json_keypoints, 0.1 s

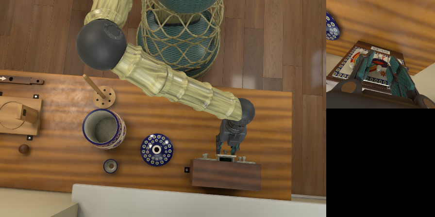R 759 81 149, 43 -6 -90, 14 99 0, 42. Base. Camera 793 -162 1291, -17 2 -99, 7 100 0
{"arm": {"points": [707.2, 87.7, 257.2, 754.3, 49.8, 148.9, 763.2, 111.6, 149.1]}, "base": [0.0, 0.0, 0.000]}

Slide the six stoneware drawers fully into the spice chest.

{"arm": {"points": [719.3, 85.3, 256.7, 766.3, 47.3, 148.3, 775.1, 109.2, 148.5]}, "base": [-0.1, 0.0, 0.000]}
